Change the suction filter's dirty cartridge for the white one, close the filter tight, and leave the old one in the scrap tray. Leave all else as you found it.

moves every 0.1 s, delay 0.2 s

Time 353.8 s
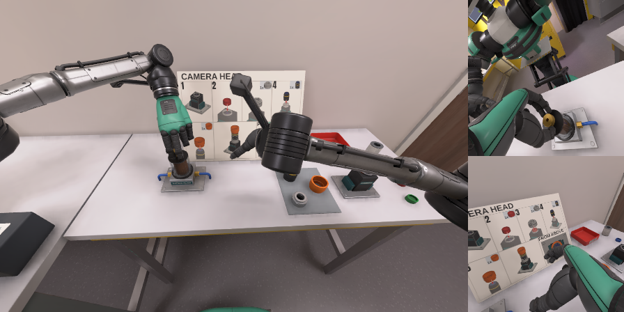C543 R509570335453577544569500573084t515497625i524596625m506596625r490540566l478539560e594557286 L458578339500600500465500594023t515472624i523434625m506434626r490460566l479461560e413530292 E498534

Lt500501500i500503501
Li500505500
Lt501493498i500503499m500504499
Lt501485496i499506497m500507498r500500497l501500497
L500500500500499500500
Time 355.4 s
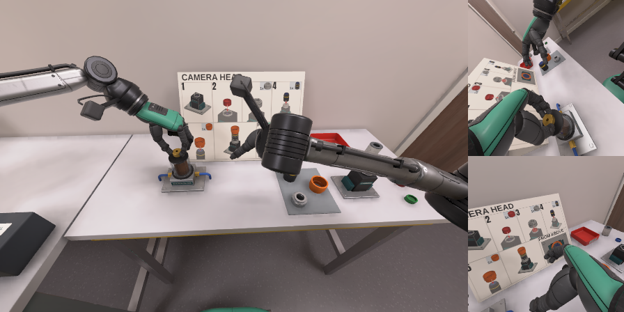C543 R509570335453577544569500573084t515497625i524596625m506596625r490540566l478539560e594558286 L458579339499600499405499469016t516468624i524437625m506436625r491459557l479460552e383526267 E498534

L500499501500457499500
L500499501500457500500r500498499l500499500
L500500501500454500500e505499508
L500500501500451500500
L500500501500448500500
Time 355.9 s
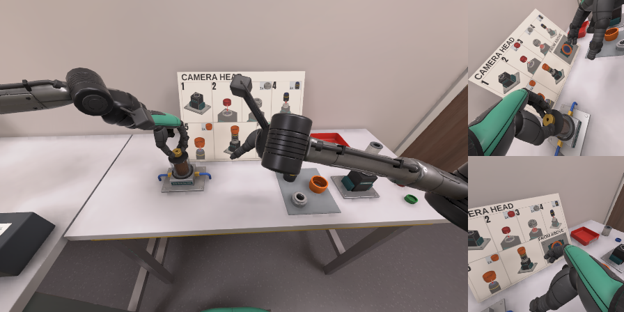C543 R509570335453577544569500573084t515497625i524596625m506596625r490540566l478539560e594558286 L458579338500600500457500410016t516468624i524437625m506436625r490457556l478458551e382520264 E498534

L499500501500447500500
L499500501499446500500
L499500501499446500500e540488534
L499500501499446501500e545484531
L499500501499446501500
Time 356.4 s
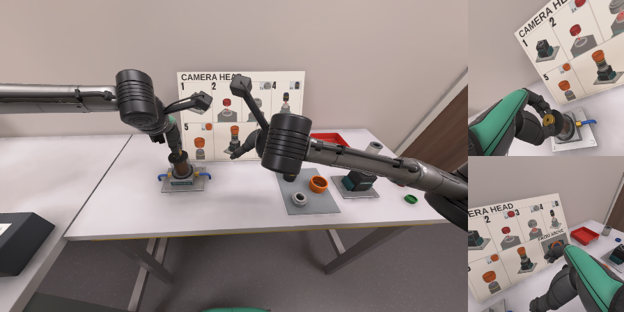C543 R509570335453577544569500572084t515497625i524596625m506596625r490540566l478539560e594558286 L458579339501600500549500413016t516468624i524438625m506436625r490457556l478458551e397516279 E498534

L499501500499446500500t500479493e541495523
L499501500498447500500e541490517
L499501499498447500500e542485512
L499501499499447500500e539487509
L499501499499454500500
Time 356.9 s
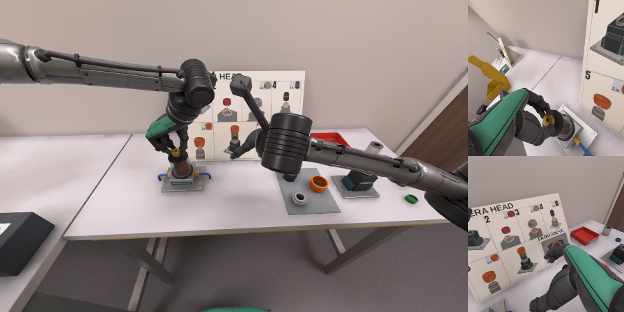C543 R509570335453577544569500572084t515497625i524596625m506596625r490540566l478539560e594557286 L459578339500600500600500491016t515469624i524438625m506436625r490457556l478458551e419509289 E498534

L499501499499463500500e518504507
L499501499499468499500e519496503
L500500499499474499500e524483496
L500498499500485499500i499507498m500509496
L500497499
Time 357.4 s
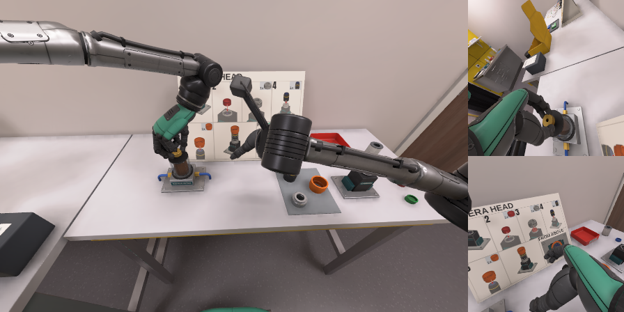C543 R509570335453577544569500572084t515497625i524596625m506596625r490540566l478539560e594558286 L458578339499600500577501563016t515469624i524439625m506437625r490457556l478458551e432506290 E498534

hold
hold
hold
L500492499e502494497
L498485499500501500500t501481494i498506498
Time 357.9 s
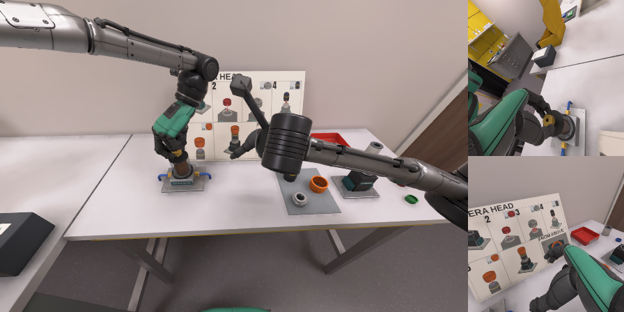C543 R509570335453577544569500573084t515497625i524596625m506596625r490540566l478539560e594558286 L458578339500600500574500567016t515469624i524438625m506436625r490457556l478458551e433505290 E498534

L493479499502503501500t500483494m500509496
L486478498505507501500t501484495i499505498
L473483498509513502500t501485495m500509496
R499500499 L462490497512518503500
R493501499501498500500 L455494497514521504500i499505499
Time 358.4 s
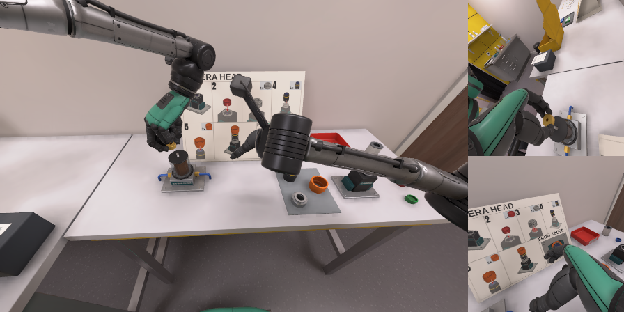C543 R509571335453577544569501573084t515497625i524596625m506596625r490540566l478539560e594558286 L454569339499600505579498561017t514468624i524438625m506435625r490457556l478458551e427497284 E498534

R485503499501496500500 L453495496514522504500t500486496e449493467
R474505499500494500500 L454496496514522504500e439509467
R465507500500493500500 L453497497515521504500e433525465
R461508500500492500500 L453496498515521504500t501486496m500508497e432537459
R461509499500491500500 L453497497515522504500e437550454
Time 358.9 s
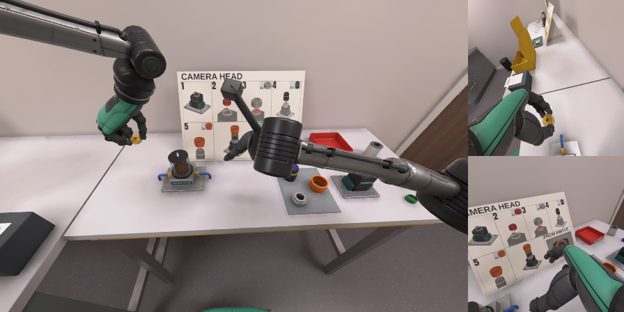C543 R501572335450576541564500577084t515497625i524596625m506596625r490540566l478539560e588559289 L430567338500595531597493524017t514469624i524438625m506435625r490457556l478458551e398498267 E498534

R462508499500491500500 L453496497516522504500e443563446
R462508499500492500500 L455496497515520504500e455569443
R462508499500492500500 L462497497512516504500e471561449
R464508499500492500500 L471498498509511503500
R472506500500493500500 L485499499505506502500
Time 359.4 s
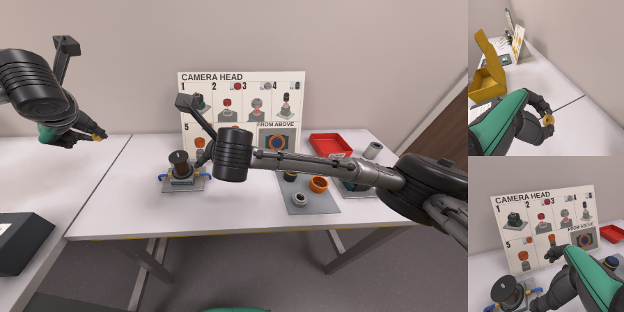C543 R480577335445577533551500586084t515497625i524596625m506596625r490540566l478539560e574561295 L407565338511584553599497484017t514469624i524438625m506435625r490457556l478458551e372528241 E498534

R481504500501495501500e489499503 L495499500
R491502499
Lt501491497i499502499m500507497
hold
hold
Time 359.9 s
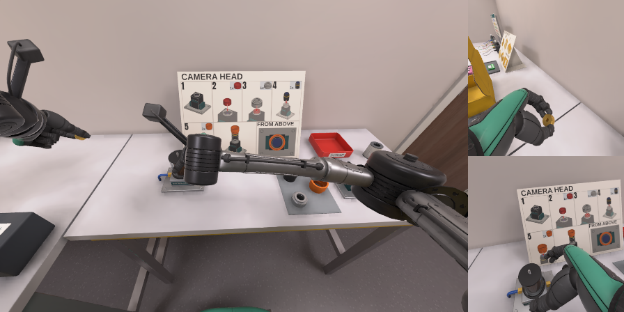C543 R468580334442577528544500590084t515497625i524596625m506596625r490540566l478539560e568561296 L401564338514581557597500476017t514469624i524438625m506435625r490457556l478458551e370534235 E498534

hold
hold
L501499501
R501499499
hold
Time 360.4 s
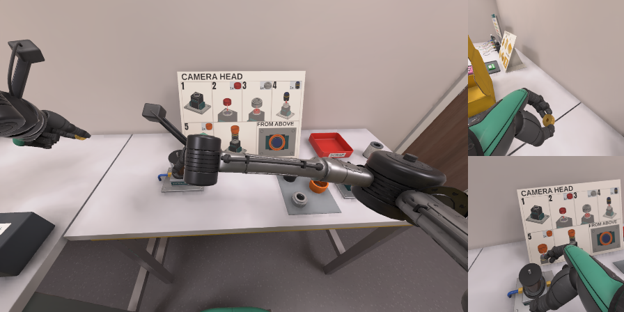C543 R468579334442576528544500590084t515497625i524596625m506596625r490540566l478539560e568561296 L401564338514581557597500476018t515469624i524437625m506436625r490457556l478458551e370534235 E498534

L501500500
hold
hold
R495509504t500504500i500495500m500495500
R490519508
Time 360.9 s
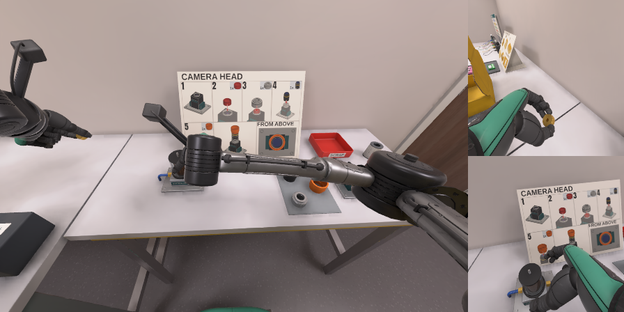C543 R469579334442576528544500590084t515497625i524596625m506596625r490540566l478539560e568561296 L402564338514581557597500476018t515469624i524437625m506436625r490457556l478458551e370534235 E498534

R486523509t500504500i500495500m500495500
R486522508t500504500i500496500m500496500
R488516506t500504500
R492511503t500502500m500499500
R496505501t500506500i500496500m500496499r500500498l501500499
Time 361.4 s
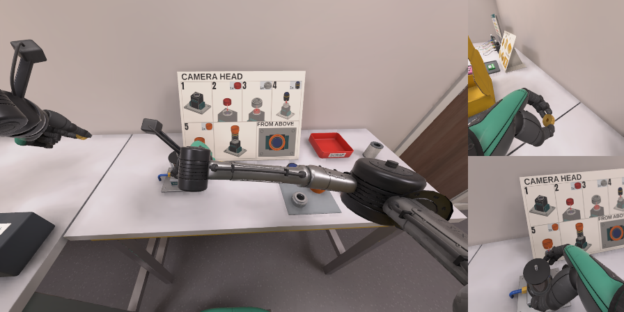C543 R462590339442577528544500590070t515504625i524589625m506589625r490540566l478539560e563566296 L402564338514581557597500476018t515469624i524437625m506436625r490457556l478458551e370534235 E498534

Rt500501500i500499500m500499500r499500500l501500500
Ri500501500m500501500r500500501
Rr500500501
Rt500502500i500496500m500497500
Rt500504500i500495500m500495500
Ri500495500m500495500
R500500500t500504500i500495500m500495500
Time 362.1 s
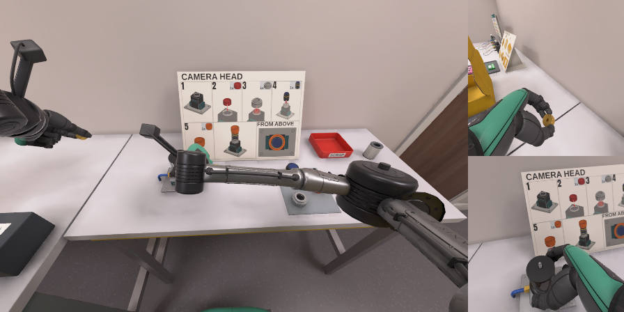C543 R461591339442576528544500590064t515507625i524585625m506586625r490540566l479539560e562566295 L402564338514581557597500476018t515469624i524437625m506436625r490457556l478458551e370534235 E498534

Rt500504500i500495500m500495500
Rt500504500i500495500m500495500
Rt500504500i500495500m500495500
Rt500499500i500501500m500499500
Rt500505500i499498500m500498500r500500499
